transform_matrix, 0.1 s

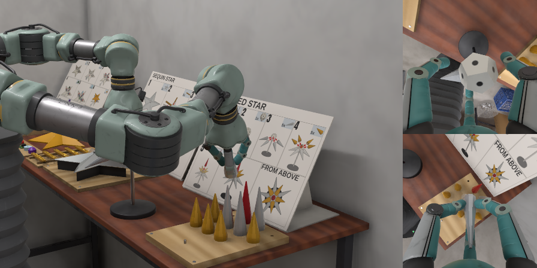R 564 -382 169, 43 29 -85, 31 -94 -15, 17, tips 0 -17 146, 15 9 146, -13 8 146. L 501 -77 161, 0 0 -100, 77 -64 0, 95, tips 0 70 147, 43 -26 147, -39 -24 148. Base. Camera -464 -1342 595, 68 69 -25, 72 -70 0
right matrix: 0.844 0.315 0.434 0.564 0.203 -0.937 0.285 -0.382 0.496 -0.153 -0.855 0.169; gripper: 0.017; thumb: 0.000 -0.017 0.146; index: 0.015 0.009 0.146; middle: -0.013 0.008 0.146
left matrix: 0.636 0.771 -0.002 0.501 0.771 -0.636 0.003 -0.077 0.002 -0.003 -1.000 0.161; gripper: 0.095; thumb: 0.000 0.070 0.147; index: 0.043 -0.026 0.147; middle: -0.039 -0.024 0.148
base: 0.000 0.000 0.000

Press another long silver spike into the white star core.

right matrix: 0.703 0.324 0.633 0.531 0.025 -0.901 0.433 -0.332 0.710 -0.289 -0.642 0.164; gripper: 0.019; thumb: 0.000 0.010 0.130; index: -0.018 -0.010 0.119; middle: 0.019 -0.011 0.119
left matrix: 0.636 0.772 -0.001 0.501 0.772 -0.636 0.003 -0.076 0.002 -0.003 -1.000 0.191; gripper: 0.121; thumb: 0.000 0.076 0.147; index: 0.058 -0.033 0.146; middle: -0.056 -0.033 0.147
